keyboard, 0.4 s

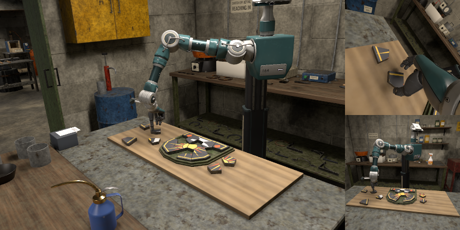R -131 574 1523, 0 100 0, 34 0 94, 68, tips 15 5 125, 24 88 126, 6 88 126, -10 40 66, -21 39 60. Base. Camera 636, -2 32 95, 100 6 0

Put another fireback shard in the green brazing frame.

> d2 f17 s2 q1
